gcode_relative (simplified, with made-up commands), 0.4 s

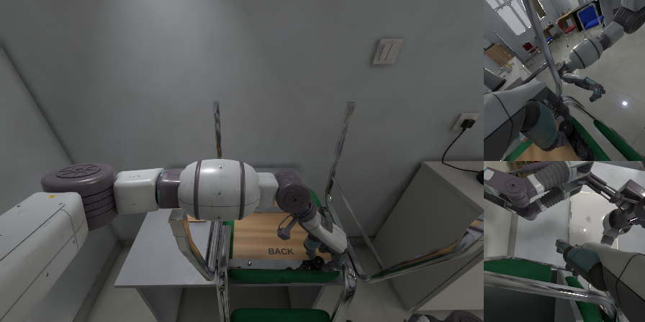R 441 -319 696, 62 69 -37, -61 72 33, 0, tips 83 118 98, 33 101 130, 7 105 137. L 532 -220 838, 0 0 -100, 27 96 0, 4, tips 8 -41 153, 35 -76 155, 9 -55 87. Base. Head 0 35. Camera 226 0 1402, 81 0 -58, 0 -100 0

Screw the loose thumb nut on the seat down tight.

T2 G91 G1 X0.0 Y0.0 Z0.0 A0.0 B0.0 C0.0 S0.0
T2 M100 (thumb) -12.0 16.5 2.8
T2 M100 (index) 10.2 -14.5 4.7
